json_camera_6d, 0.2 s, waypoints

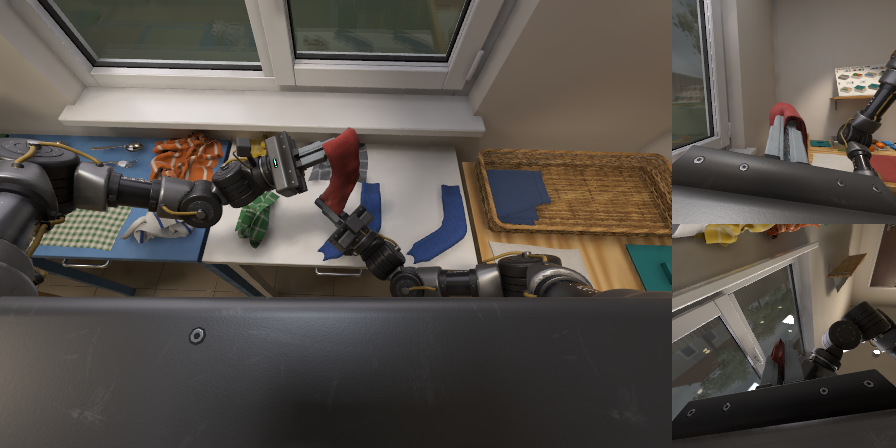R -35 -55 658, -73 -68 3, -65 68 -33, 4. L -7 -141 504, 93 -30 -23, 26 95 -18, 4. Base. Head 0 64. Camera 1538, 0 -44 -90
{"right": {"position": [-0.035, -0.055, 0.658], "rotation": [-0.202, 0.260, 0.944, -0.651, 0.685, -0.328], "gripper": 0.004}, "left": {"position": [-0.007, -0.141, 0.504], "rotation": [-0.271, -0.110, -0.956, 0.259, 0.949, -0.182], "gripper": 0.004}, "base": [0.000, 0.000, 0.000], "head": [0.001, 1.121]}

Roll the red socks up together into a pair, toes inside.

{"right": {"position": [-0.032, -0.055, 0.657], "rotation": [-0.175, 0.296, 0.939, -0.574, 0.744, -0.342], "gripper": 0.005}, "left": {"position": [-0.007, -0.142, 0.504], "rotation": [-0.247, -0.113, -0.962, 0.252, 0.951, -0.177], "gripper": 0.005}, "base": [0.000, 0.000, 0.000], "head": [0.001, 1.121]}
